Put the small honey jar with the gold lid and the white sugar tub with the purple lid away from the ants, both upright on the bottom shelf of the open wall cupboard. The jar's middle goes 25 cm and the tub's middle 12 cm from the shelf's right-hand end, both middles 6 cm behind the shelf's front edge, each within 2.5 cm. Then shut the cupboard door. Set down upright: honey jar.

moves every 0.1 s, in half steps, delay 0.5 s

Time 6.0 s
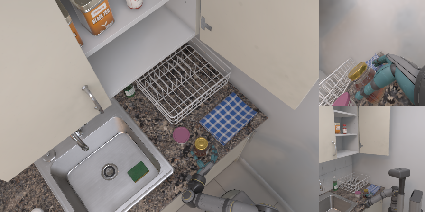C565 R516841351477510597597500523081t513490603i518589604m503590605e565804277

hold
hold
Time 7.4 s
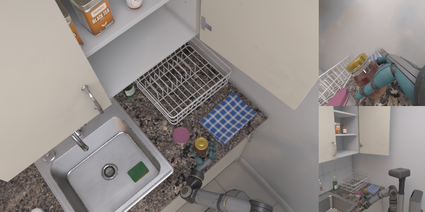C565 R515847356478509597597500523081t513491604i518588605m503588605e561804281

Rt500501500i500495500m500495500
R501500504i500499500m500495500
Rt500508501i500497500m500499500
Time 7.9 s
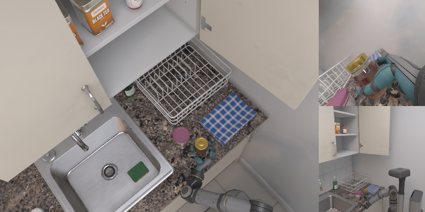C565 R515847356478509597597500523069t513498604i518580605m504581605e561804281

Rt502538494i499477498m500488499
Rt502537494i499476498m500487499
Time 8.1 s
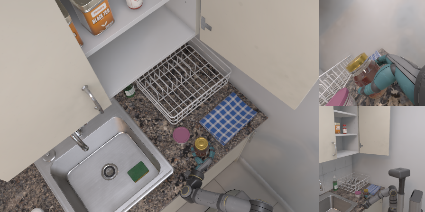C565 R515847356478509597597500522066t513499604i518577605m504578605e561804281

hold
hold
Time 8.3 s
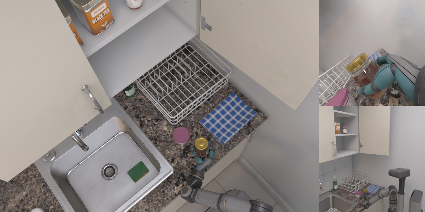C565 R515847356478509597597500522065t513499604i518577605m504577605e561804281

R500496500
R500486500e500486500
R500474500e500474500
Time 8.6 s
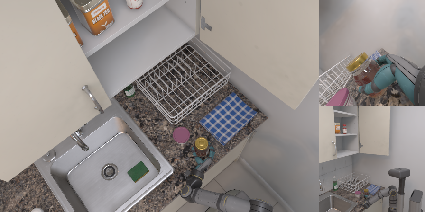C565 R515847357478509597597500522062t513502605i518576605m503577605e561804281

R501462502e499460503
R501454502e500454500
R501442502e503450497
R500432500e509448495
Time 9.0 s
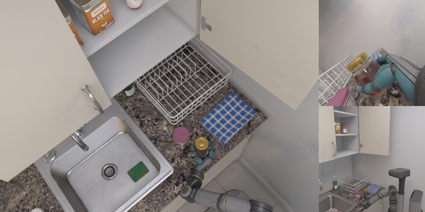C565 R515847357478509597597500523062t513502605i518576605m503577605e561804281

R501436502e507448495
R501442502t506536494e504450499
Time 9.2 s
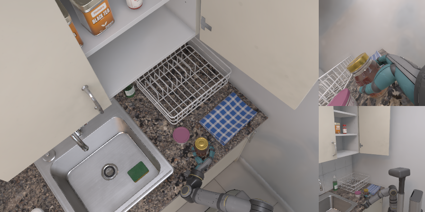C565 R515845356478509597597500522062t511503604i517576605m503577605e561802281

R501448502e500450500
R500448500e500450500
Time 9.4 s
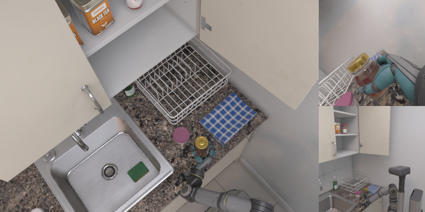C565 R515843357478509597597500522062t511503604i517576605m503578605e561798281

R500450500e500450500
R501448502e500450500
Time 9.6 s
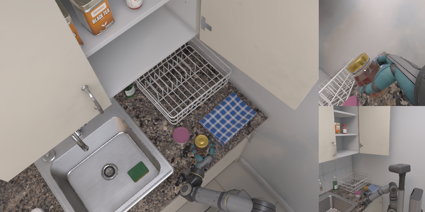C565 R515836357478509597597500522062t510503604i517576605m503578605e562794280

R501450502e500450500
R501446502e502450499
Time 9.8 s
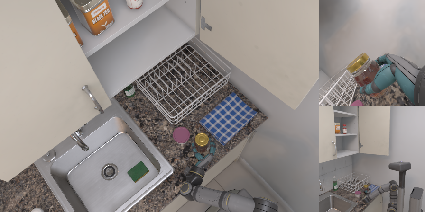C565 R515832357478509597597500522062t510503604i517576605m503578605e562789280

R500448500e500450500
R500450500e500450500
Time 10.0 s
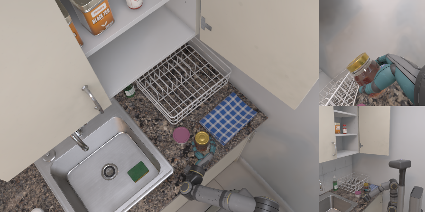C565 R515826357478509597597500522062t512503604i517576605m503577605e562785280

R503450501e500450500
R503450501e500450500
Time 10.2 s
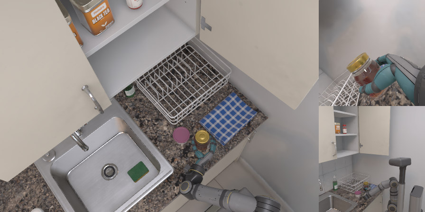C565 R515823356478509597597500522062t512503604i517576605m503577605e562781280

R501448502e500450500
R501448502e500450500
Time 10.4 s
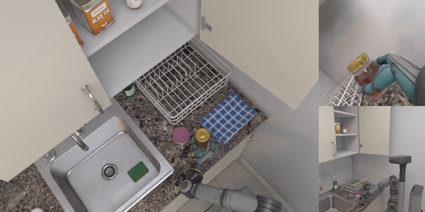C565 R515817357478509597597500522062t512503604i517576605m503577605e562776280

R501448502e500450500
R501448502e500450500
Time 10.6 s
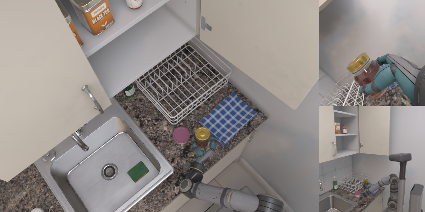C565 R515814357478509597597500522062t512503604i517576605m503577605e562772280

R500448500t506536494e500450500
R500448500e500450500
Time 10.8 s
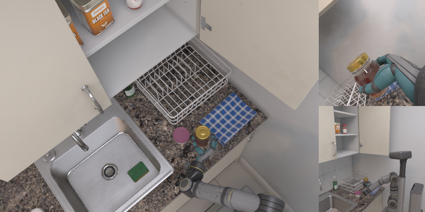C565 R515810357478509597597500522062t512503604i517576605m503577605e562767280

R501448502e500450500
R501448502e500450500
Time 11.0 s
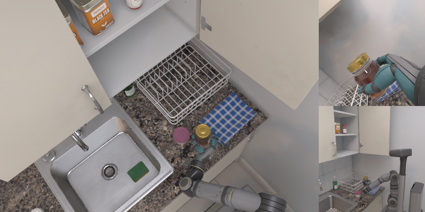C565 R515804357478509597597500522062t512503604i517576605m503577605e562763280

R501450502e500450500
R501454502e496450501
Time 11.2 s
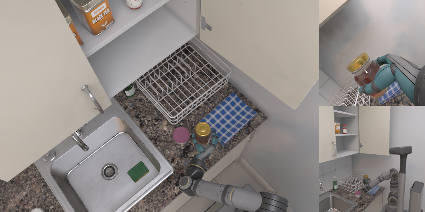C565 R515801357478509597597500522062t512503604i517576605m503577605e562758280

R503464501e493452505
R501474502e495466504
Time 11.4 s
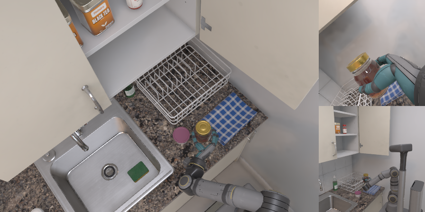C565 R515796356478509597597500522062t513503605i517576605m503577605e562754280

hold
hold
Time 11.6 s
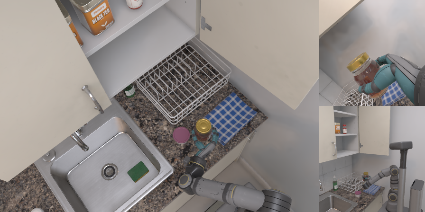C565 R515792356478509597597500522062t514502605i517576605m503577605e562749280

hold
R489482506500496500500
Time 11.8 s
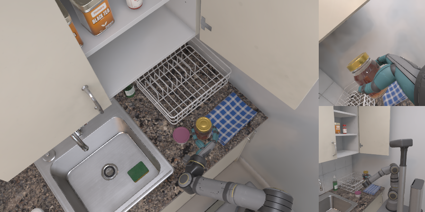C565 R515786356478509597597500522062t514502605i517576605m503577605e562745280

R477466512500492500500t503536494
R461446520500488500500
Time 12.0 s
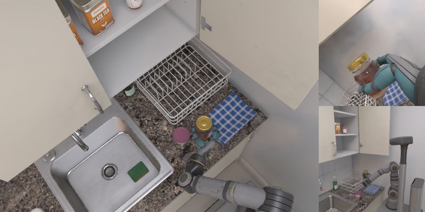C565 R515784357478509597597500522062t514502605i517576605m503577605e561741281

R450430526500484500500
R441414530500478500500
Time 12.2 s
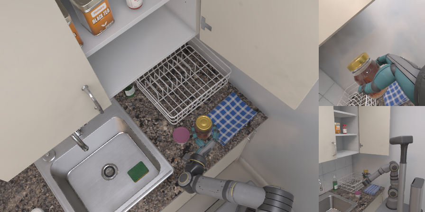C565 R515784357478509597597500523062t514502605i517576605m503577605e561741281

R433400532500474500500
R429390534501472502500
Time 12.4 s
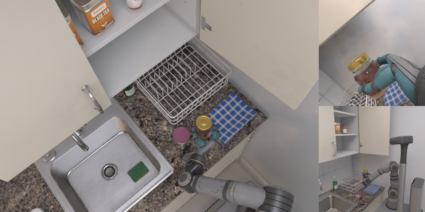C565 R514783357477509597597500523062t514502605i517576605m503577605e561741281

R431384533503472501500
R436382534502472499500
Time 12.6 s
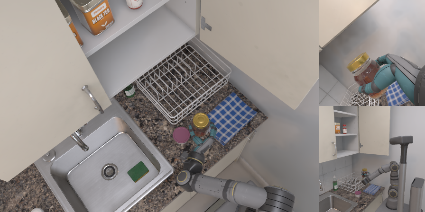C565 R511779358474509596597500526062t513503605i517576605m503577605e562741281

R439380530502472499500
R446374528500472500500
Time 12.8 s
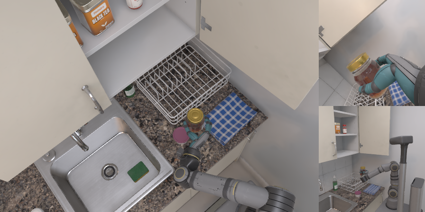C565 R506772361469509595595500531062t513503605i517576605m503577605e562741280

R451370524501472502500
R459366523501472502500
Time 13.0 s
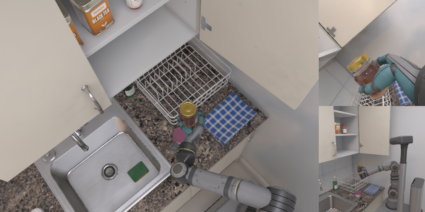C565 R499763364461509592592500539062t513502605i517576605m503577605e562741280

R462368524503470501500
R458370532503466501500
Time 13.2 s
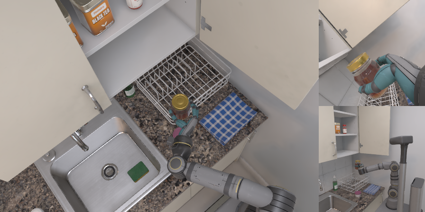C565 R493753366454509588589500546062t513503605i517576605m503577605e562741281

R450382543503462501500
R439410562503458501500
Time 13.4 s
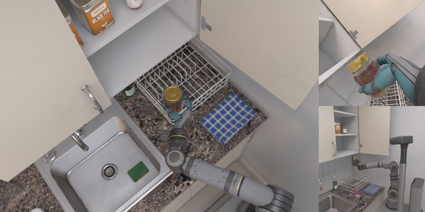C565 R487743369447509584584500554062t513503605i517576605m503577605e561741282

R431444580503454501500
R423480589503456503500
